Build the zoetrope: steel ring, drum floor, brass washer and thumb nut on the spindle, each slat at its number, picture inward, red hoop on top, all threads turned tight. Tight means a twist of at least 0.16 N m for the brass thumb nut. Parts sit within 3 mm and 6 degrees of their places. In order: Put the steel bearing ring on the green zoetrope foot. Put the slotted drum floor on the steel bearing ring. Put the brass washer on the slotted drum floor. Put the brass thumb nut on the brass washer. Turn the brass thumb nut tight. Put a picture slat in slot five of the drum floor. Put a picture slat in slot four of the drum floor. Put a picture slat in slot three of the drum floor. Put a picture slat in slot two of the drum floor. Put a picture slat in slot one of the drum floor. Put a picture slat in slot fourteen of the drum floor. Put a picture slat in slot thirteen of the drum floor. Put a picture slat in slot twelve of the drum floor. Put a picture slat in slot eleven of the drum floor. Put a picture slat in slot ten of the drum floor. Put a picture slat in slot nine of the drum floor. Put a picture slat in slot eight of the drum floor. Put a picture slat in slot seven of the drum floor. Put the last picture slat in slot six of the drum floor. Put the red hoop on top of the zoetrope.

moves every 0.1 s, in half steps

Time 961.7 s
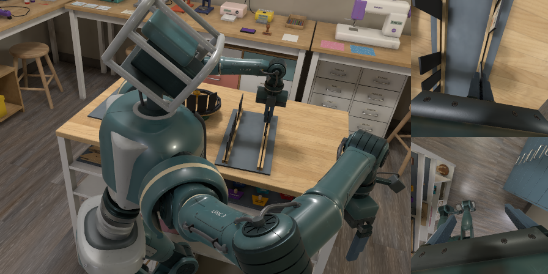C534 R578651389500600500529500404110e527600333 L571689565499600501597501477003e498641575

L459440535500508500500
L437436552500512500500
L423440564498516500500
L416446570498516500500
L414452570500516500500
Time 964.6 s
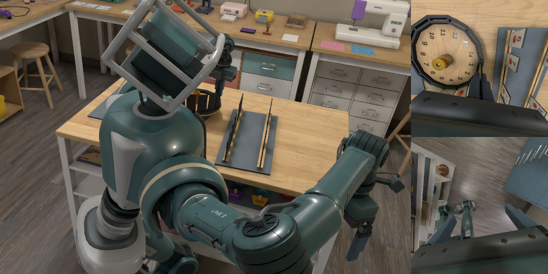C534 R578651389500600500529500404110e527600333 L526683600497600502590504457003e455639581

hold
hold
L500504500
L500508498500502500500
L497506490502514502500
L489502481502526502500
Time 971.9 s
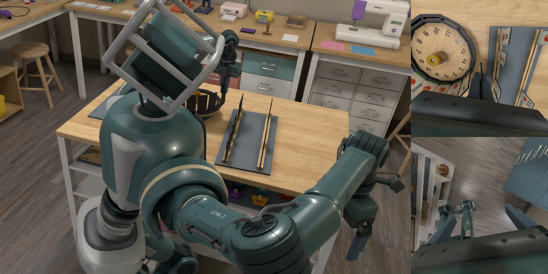C534 R578651389500600500529500404110e527600334 L530678597500600500590500457003e459639581

L492504503
hold
L500500500
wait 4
L495502505502500502500
L487504510505500503500
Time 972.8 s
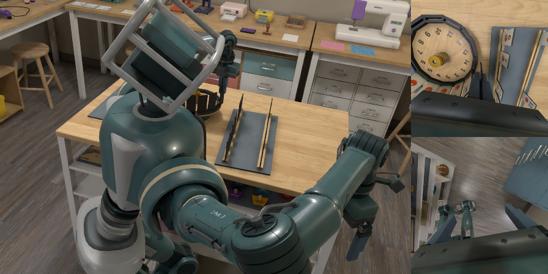C534 R578651389500600500529500404110e527600334 L529679598500600500590500457003e457639581

L483508511505500503500
L485512508503500504500
L490514503
L496514501
L500512498
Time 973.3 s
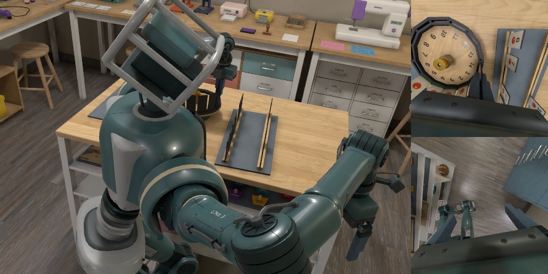C534 R578651389500600500529500404110e527600334 L526682600497600503590504457003e455639581

L500508498
L500504500
L500502500
hold
hold
L500504500
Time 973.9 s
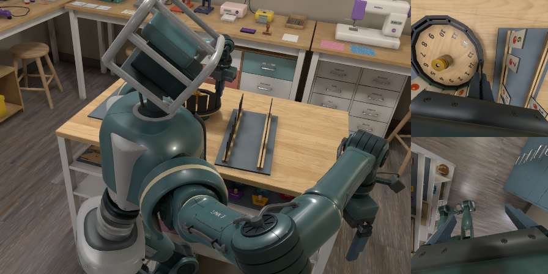C534 R578651389500600500529500404110e527600334 L526683600497600503590504457003e455640581

L500508498502502500500
L497506490502512502500
L489502479500526502500
L481500470500542502500
L474500465503550504500
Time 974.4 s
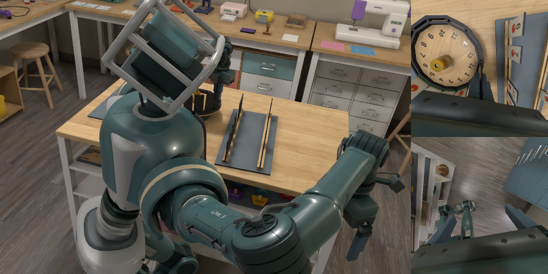C534 R578651389500600500529500404110e527600334 L524684596497600504581505441003e452640580

L475500469503544504500
L481500479502534502500
L488500490500518500500
L495500497500506500500
hold
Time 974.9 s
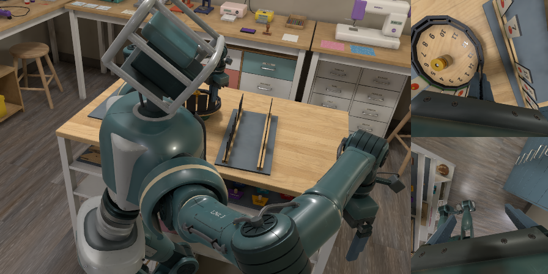C534 R578651389500600500529500404110e527600334 L519684591497600507563507422003e447639579

hold
L500500500500500502511
hold
L500500500500500500500
hold
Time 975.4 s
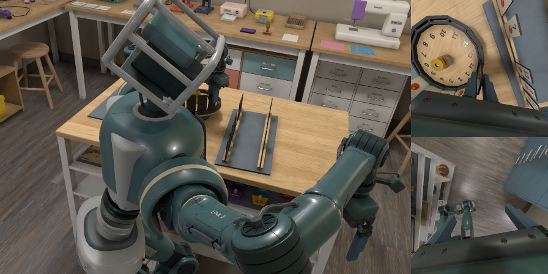C534 R578651389500600500529500404110e527600334 L519684591496600507563508422014e447639579

L500498500500500500508
L500490500
L500474500
L504454497500496498500
L509440493500492498500
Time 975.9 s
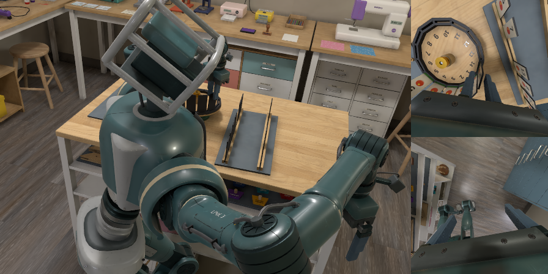C534 R578651389500600500529500404110e527600334 L519680591497600507563507423022e448639579

L527444478498474498500
L547458460494456499497e554492508
L566492445493438497500e564492506
L577524438493430495500e561496505
L572550440495440495500
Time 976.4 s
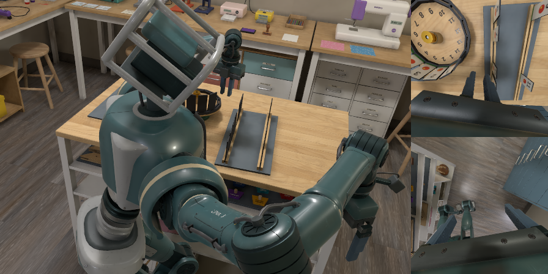C534 R578652389500600500529500404110e527600333 L533673579498600502590503457019e462637582

L558564453497458494500
L536558470497478496500
L520540485
L507520495500498500500
hold
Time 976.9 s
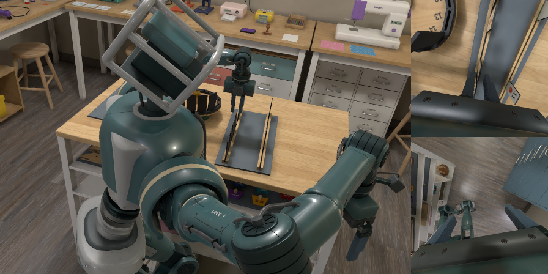C534 R578651389500600500529500404110e527600334 L542685572500600500597500477019e469640582

hold
L500498500
hold
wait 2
L500508500
L500520498
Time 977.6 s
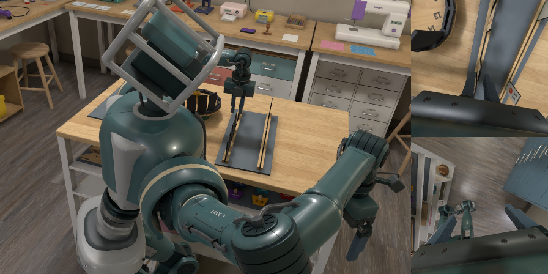C534 R578651389500600500529500404110e527600334 L542686571500600500597500477019e469640582

L500536498500500502500
L502546500
L502546500
L500536500
L498518500502500500500
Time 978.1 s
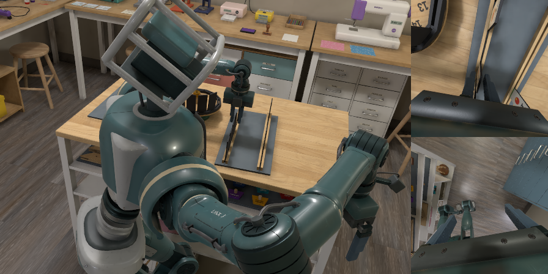C534 R578651389500600500529500404110e527600334 L542696571499600500597501477019e469642582

hold
L500500500
L500500500500500500481
hold
hold
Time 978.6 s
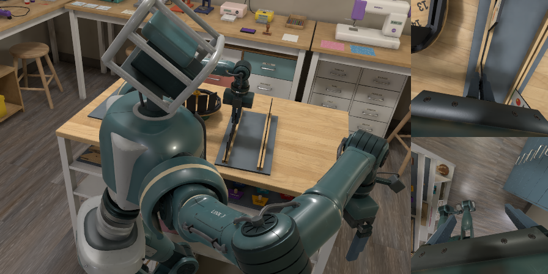C534 R578651389500600500529500404110e527600334 L542697571499600501597501477004e469642582

hold
hold
hold
L500484500
L500468500
L501462504
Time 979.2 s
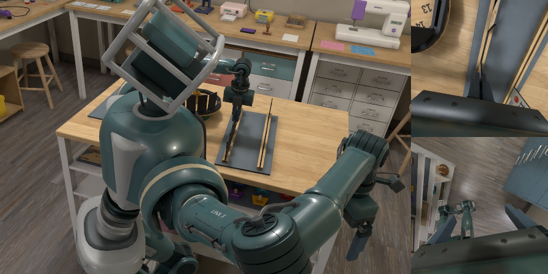C534 R578651389500600500529500404110e527600334 L542693571499600501597501477003e469642582

L498460510500504500500
L493444531500510500500
L484426553500516500500
L479426574498520498500
L477440585500522498500
